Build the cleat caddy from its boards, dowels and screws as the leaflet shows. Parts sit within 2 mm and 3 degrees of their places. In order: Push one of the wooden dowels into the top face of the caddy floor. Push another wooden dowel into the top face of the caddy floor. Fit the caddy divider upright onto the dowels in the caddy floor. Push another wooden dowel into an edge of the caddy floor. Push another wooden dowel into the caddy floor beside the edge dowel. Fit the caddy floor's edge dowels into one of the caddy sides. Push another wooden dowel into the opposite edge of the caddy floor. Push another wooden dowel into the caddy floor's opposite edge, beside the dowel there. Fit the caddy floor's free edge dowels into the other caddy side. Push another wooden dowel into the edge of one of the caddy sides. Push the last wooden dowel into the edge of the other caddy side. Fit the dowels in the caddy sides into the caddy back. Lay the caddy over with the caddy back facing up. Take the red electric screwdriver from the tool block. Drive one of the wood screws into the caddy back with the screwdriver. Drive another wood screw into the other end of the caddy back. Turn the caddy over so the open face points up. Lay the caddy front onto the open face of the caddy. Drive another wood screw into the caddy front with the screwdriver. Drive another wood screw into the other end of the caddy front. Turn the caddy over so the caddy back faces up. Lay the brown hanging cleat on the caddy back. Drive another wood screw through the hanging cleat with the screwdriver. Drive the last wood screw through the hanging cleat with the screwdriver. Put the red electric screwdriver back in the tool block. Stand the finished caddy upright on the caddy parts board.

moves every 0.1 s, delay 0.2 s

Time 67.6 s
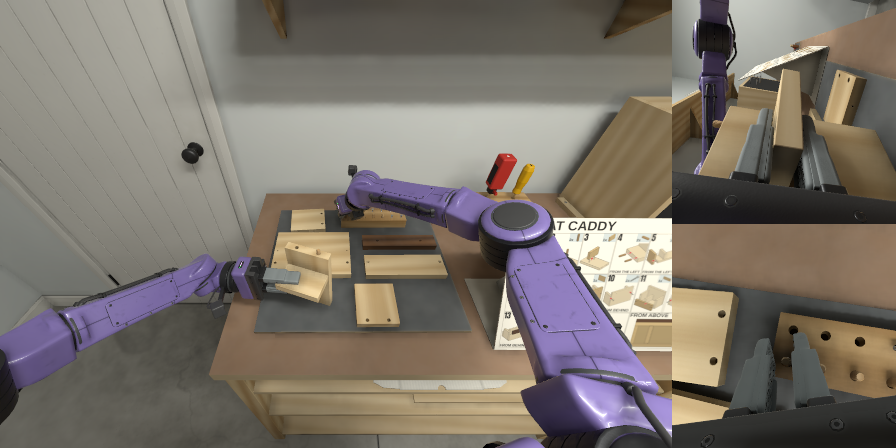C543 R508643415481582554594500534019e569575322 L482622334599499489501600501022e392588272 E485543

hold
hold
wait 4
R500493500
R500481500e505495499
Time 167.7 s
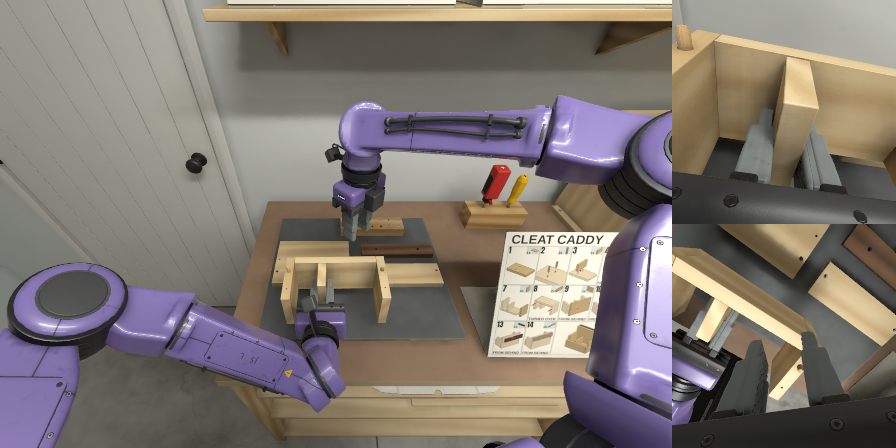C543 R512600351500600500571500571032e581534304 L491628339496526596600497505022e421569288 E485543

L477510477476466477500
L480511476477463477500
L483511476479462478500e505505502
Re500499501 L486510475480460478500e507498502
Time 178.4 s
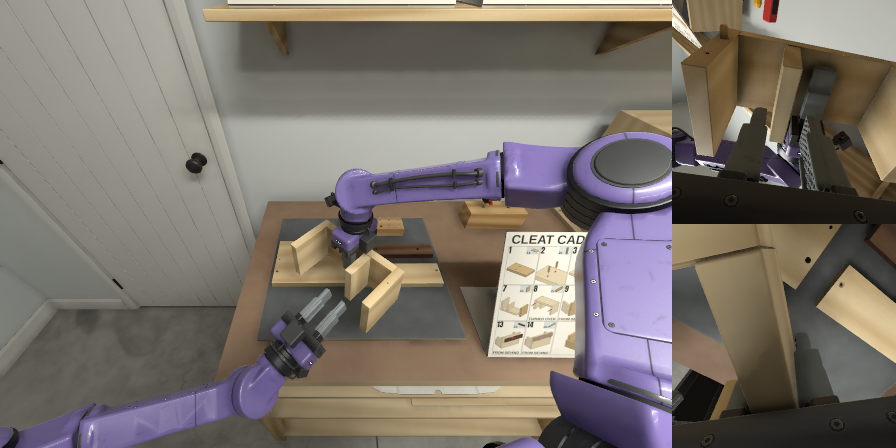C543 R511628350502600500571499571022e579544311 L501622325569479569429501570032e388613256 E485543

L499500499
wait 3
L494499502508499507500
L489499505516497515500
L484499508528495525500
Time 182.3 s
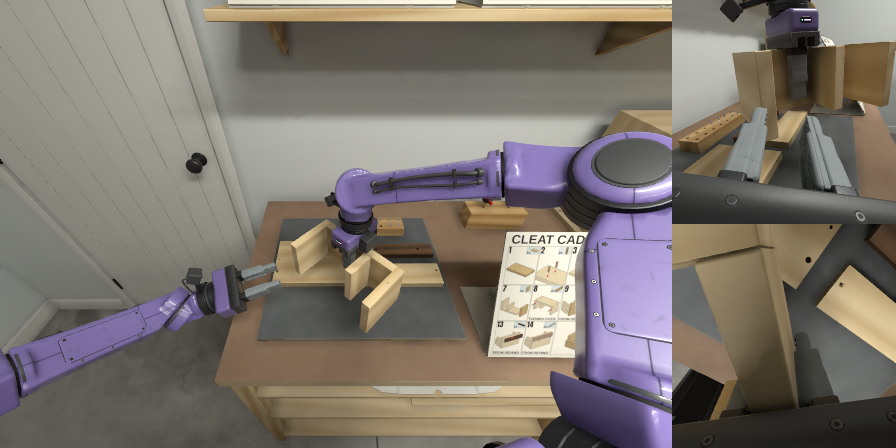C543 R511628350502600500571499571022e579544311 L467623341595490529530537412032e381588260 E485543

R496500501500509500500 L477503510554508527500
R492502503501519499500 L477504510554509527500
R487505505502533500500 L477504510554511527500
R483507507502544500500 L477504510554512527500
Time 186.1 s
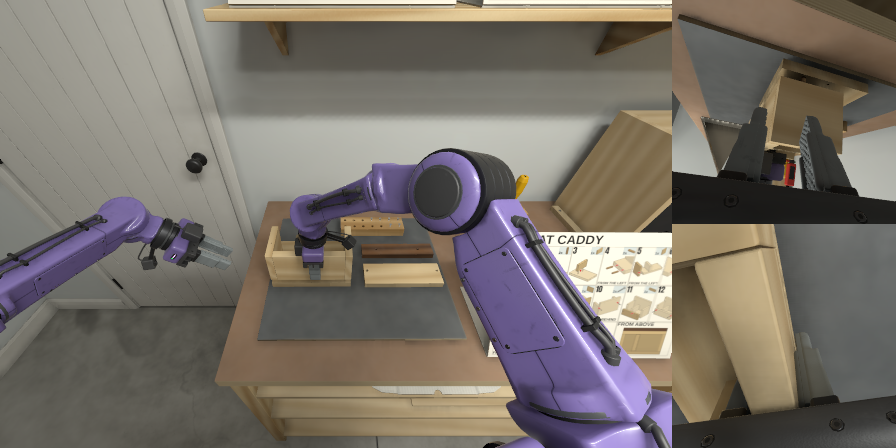C543 R487651361499600500499500400022e536547312 L435630357570571512483500599032e387574268 E485543

R500507500
hold
hold
hold
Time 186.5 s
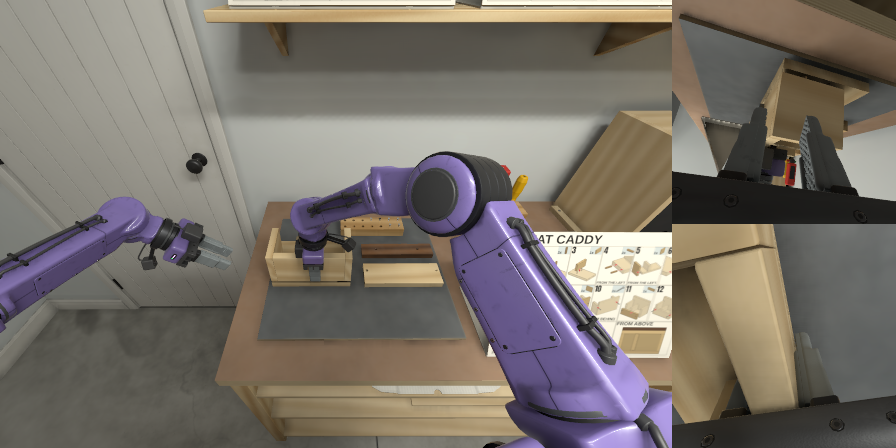C543 R487652362499600501499501400022e536548313 L435630357570571512483500599032e386574269 E485543

R500508500
R500511500
R500513500
R500515500
R501516500
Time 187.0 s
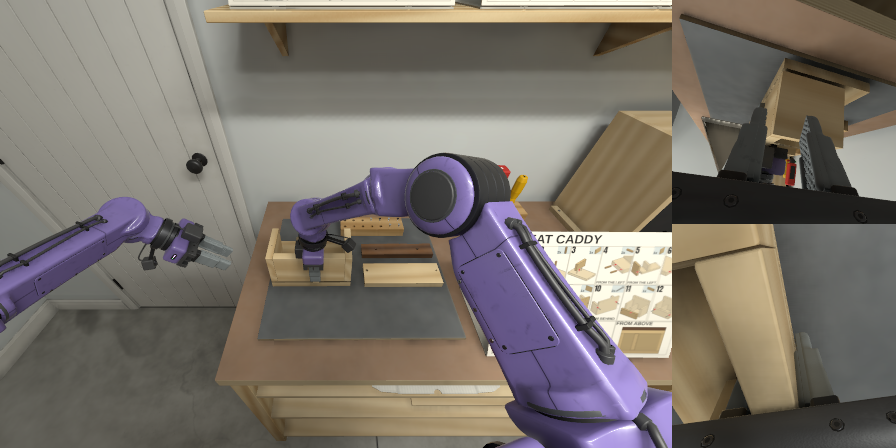C543 R487653362499600501499501400022e535549314 L435629357570571512483500599032e386574269 E485543

R501516500
R501517500
R501518500
hold
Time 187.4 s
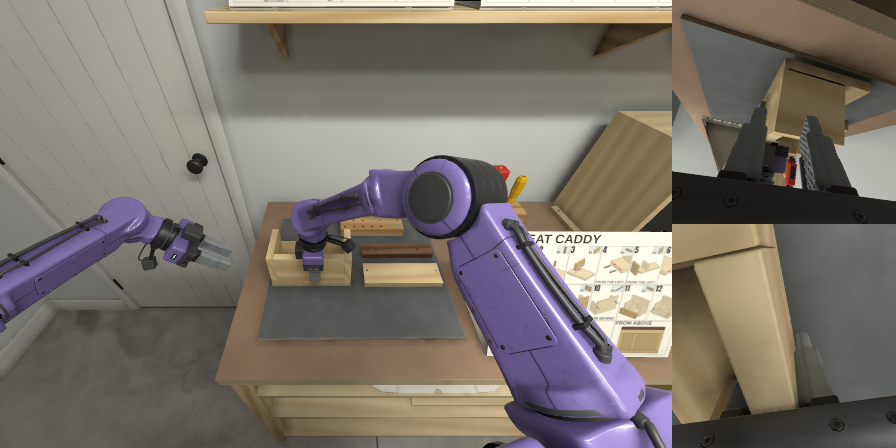C543 R487654362498600501499501400022e535549315 L435629357570571512483500599032e386574270 E485543

R501518500
hold
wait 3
L499502505
L499503506
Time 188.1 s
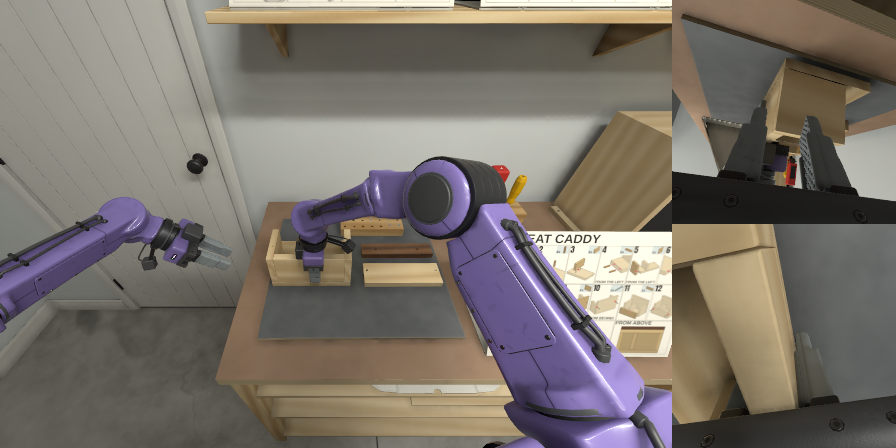C543 R487654363498600501499501400022e535550315 L435629357570571512483500599032e386574270 E485543

L499504507
hold
L500503505
hold
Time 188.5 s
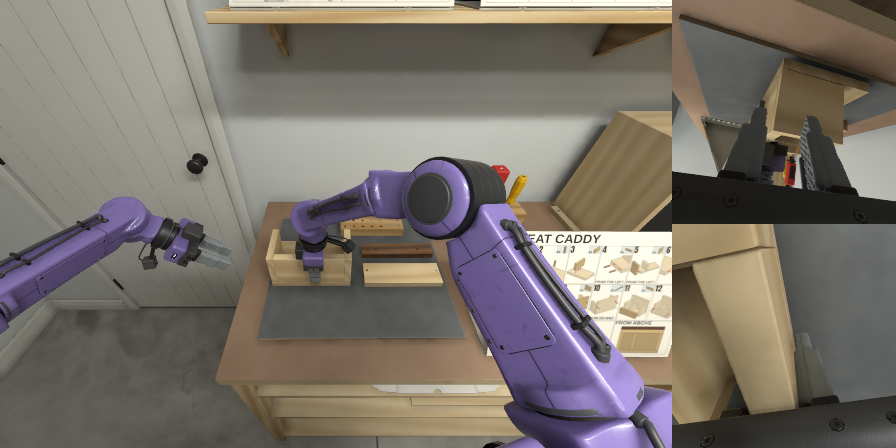C543 R487654363499600501499501400022e535550315 L435630358570571512483500599032e387575271 E485543

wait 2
R500518500
R500519500
R500520500
R500521500
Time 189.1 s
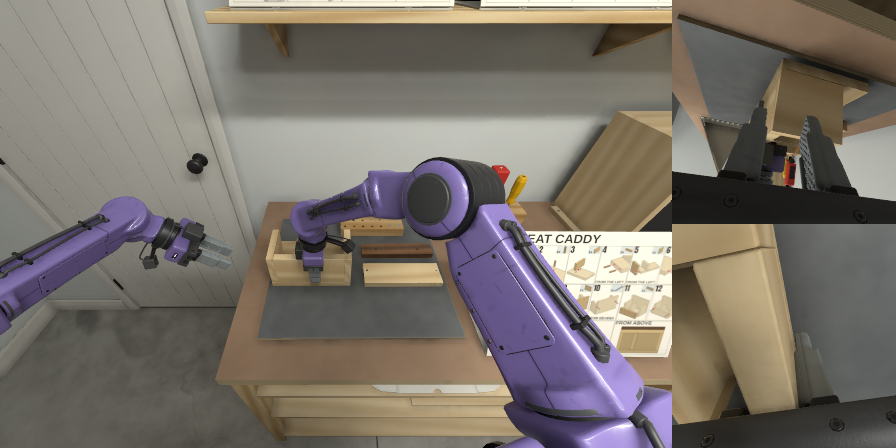C543 R487654363499600501500501400022e535550315 L435630358570571512483500599032e387575271 E485543

hold
hold
hold
hold
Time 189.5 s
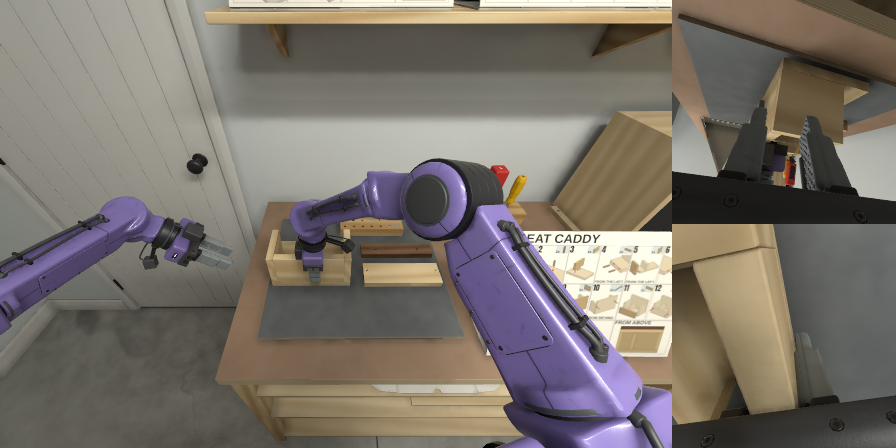C543 R487654363499600501499501400022e534550315 L435630358570571512483500599032e387575271 E485543

L499503505
L499504505
hold
R500521500
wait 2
R500507500
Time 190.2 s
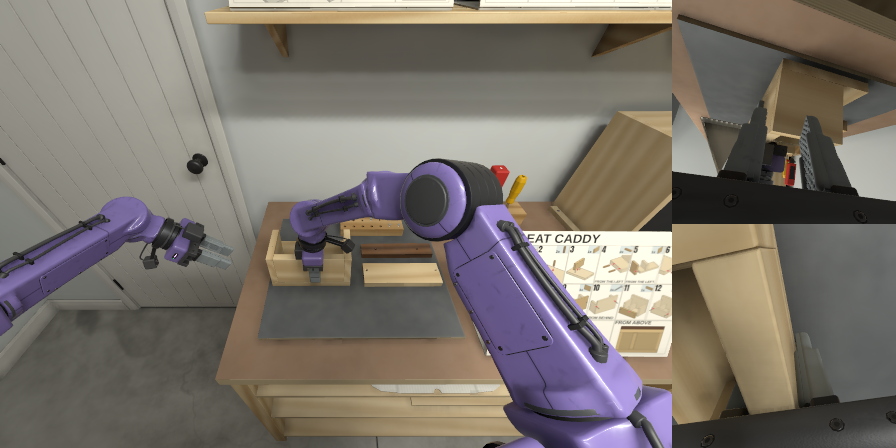C543 R487654363500600501499501400022e534550315 L435630359570571512483500599032e387575271 E485543

R500491499499501501500
R498470497496508502500 L499502504
R496450494492517503500
R494439491487530504500
R493443488483539503500
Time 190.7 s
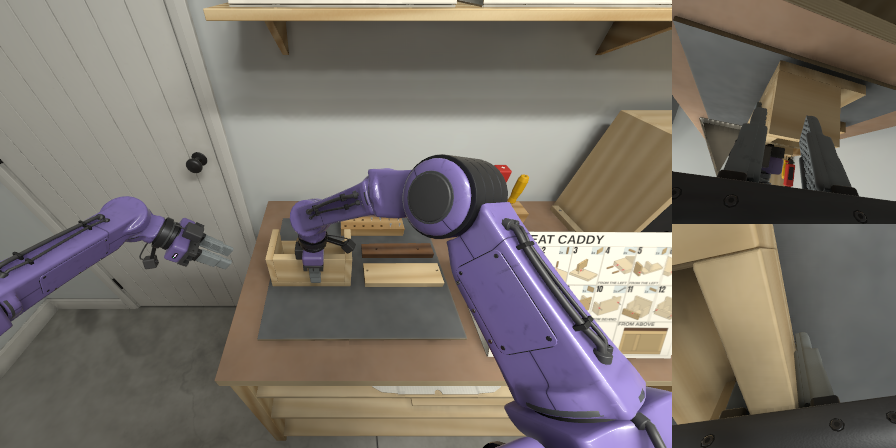C543 R487651360499600497495497400022e537546311 L435631357570571512483501599032e388574268 E485543

R492453487479545502500
R490461489477548501500
R490466490475548499500
R490469489474548497500
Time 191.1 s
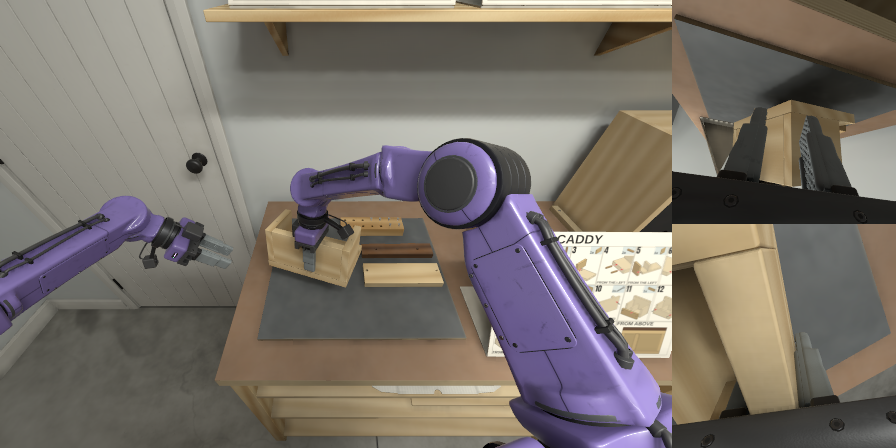C543 R485634356490597476449475418022e539544311 L435630358570571512483500599032e388575269 E485543

R490471488473548496500
R490473488472547494500
R489474489471546493500
R489477489470545492500
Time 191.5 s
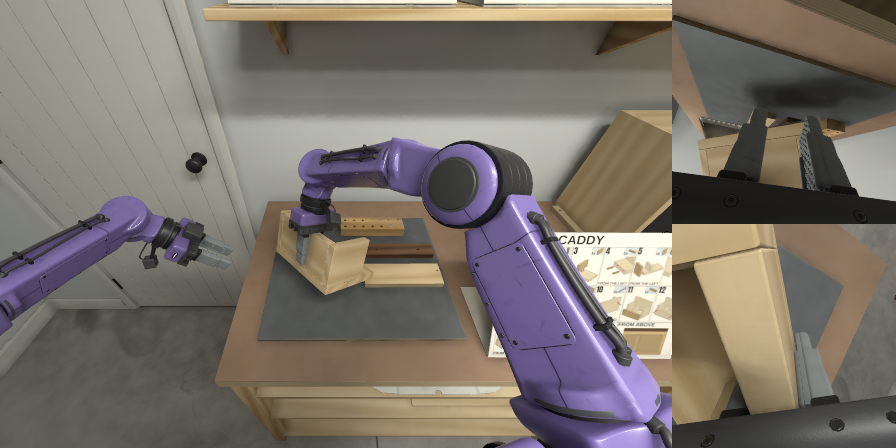C543 R482626353478588459418460459022e541546313 L435630358570571512483500599032e388575269 E485543

R488478489468544491500
R489480489467543490500
R488481489465541490500
R489483490464540490500
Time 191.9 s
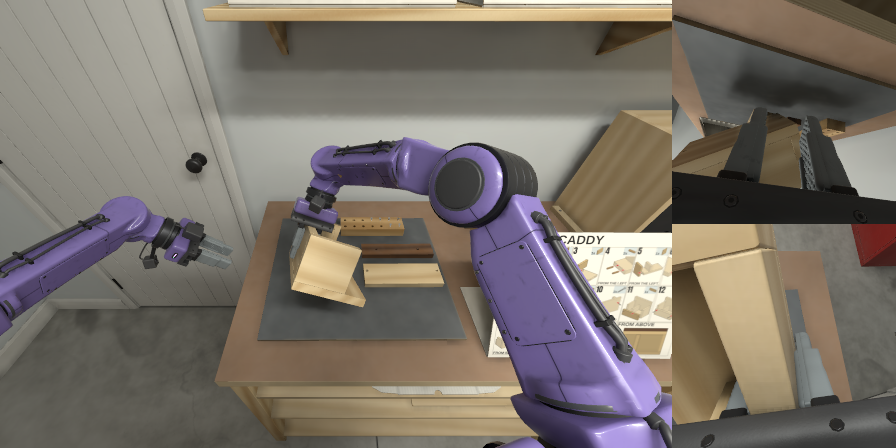C543 R478620349460574446408464518022e544547314 L435631358570571512483500599032e388575269 E485543

R488485490462539490500
R488486491460539490500
R489488491459537490500
R489488492458536490500
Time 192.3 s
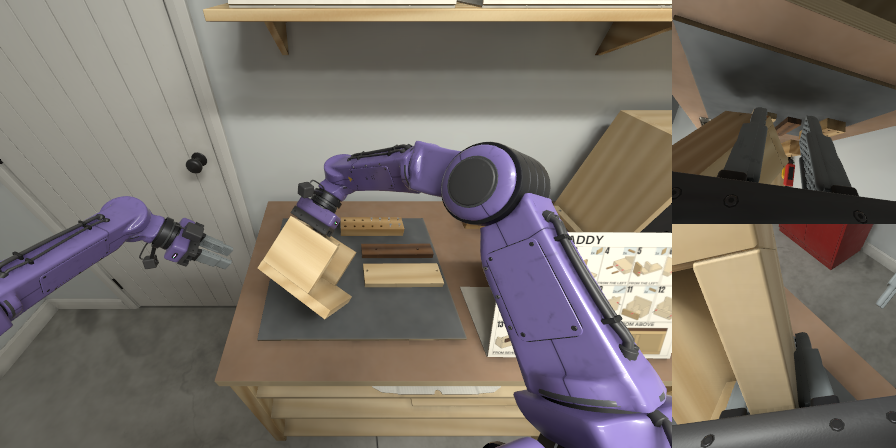C543 R474616346441557442426490566022e550547315 L435631358570571512483500599032e388575269 E485543

R490490493457534491500
R490492493455533492500
R490496494454532494500
R490498495453531495500
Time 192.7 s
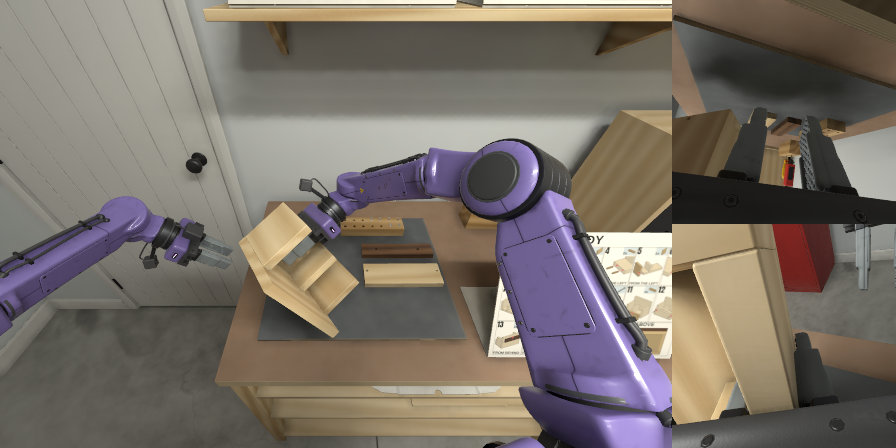C543 R471613344423538448458532585022e556547316 L435630358570571512483500599032e388575269 E485543

R491500495453530496500
R491503496452529497500e518508503
R492506496452528499500e517512504
R492510497453526502500e517517505
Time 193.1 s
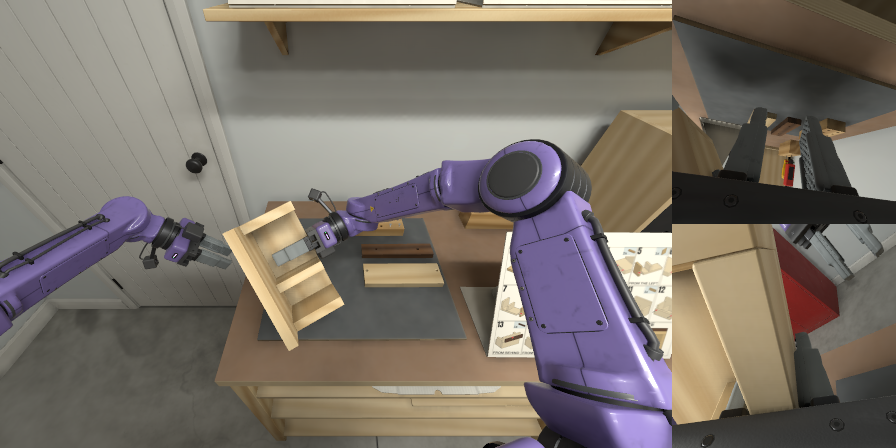C543 R467614343409520464489573567022e562549317 L435631358570571512483500599032e388575269 E485543

R493512497457524503500
R495514497461521504500
R496517497470516504500
R497520497478511504500
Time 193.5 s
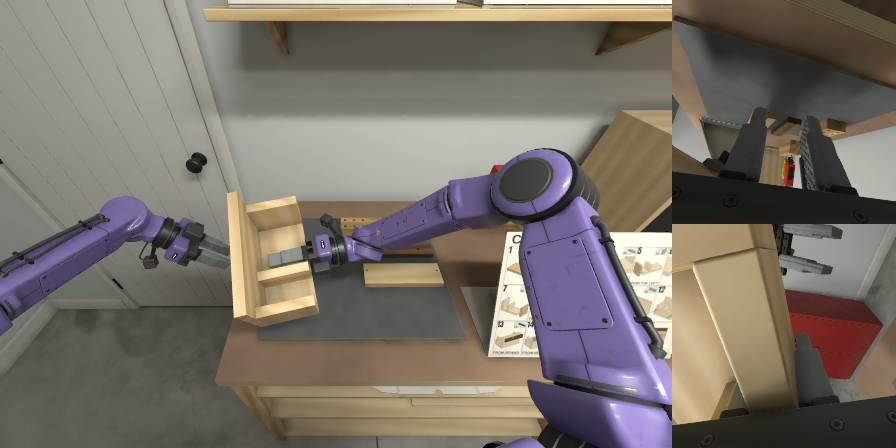C543 R465618342401506487502597525022e568554318 L435630358570571512483500599032e388575269 E485543

R498515497488506503500
R499508498
hold
hold
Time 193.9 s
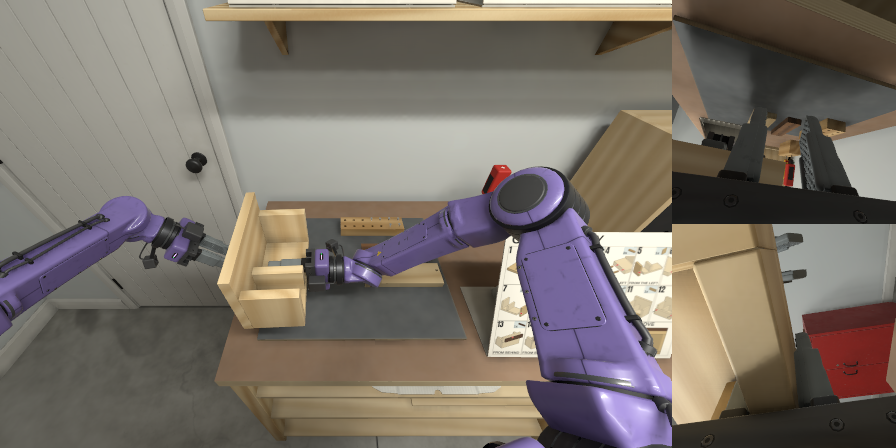C543 R464624342400501499501600501022e569561320 L435630358570571512483500599032e388575269 E485543

hold
hold
hold
hold
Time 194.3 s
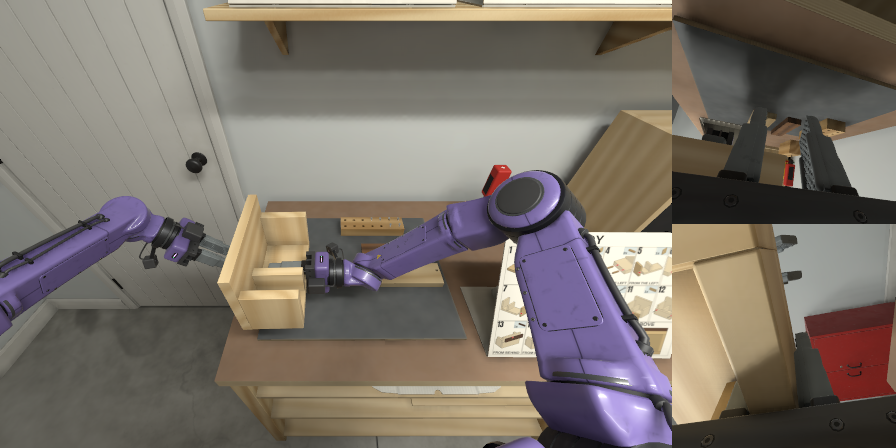C543 R463624342400500499500600501022e569561320 L435630358570571512483500599032e388575269 E485543

R500498499
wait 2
L494493495501501501508
L488485491502504502500
L481469483506515506500
L478455476509527511500e497480495
L482444473513538516500e502473498
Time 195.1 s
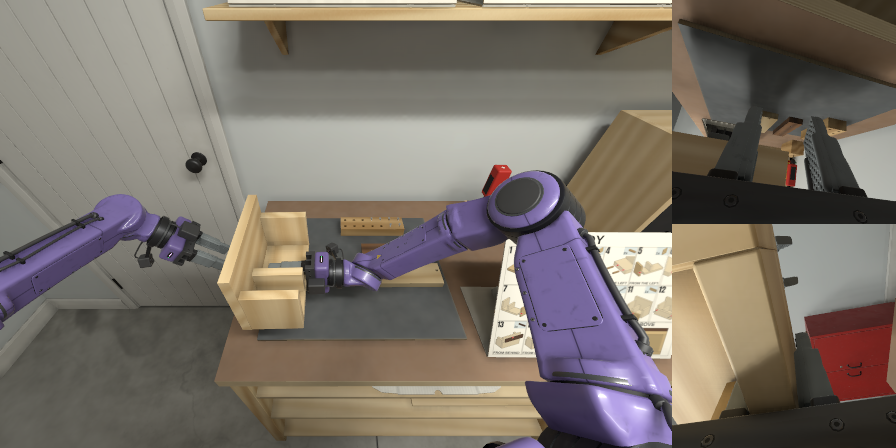C543 R463624342400500499500600501022e569561320 L431625355568573509491496600040e386573267 E485543

R501498499 L489440472514543518500e506470500
L498437474515545519500e510467502
L506436475515546520500
L514436477515547520500
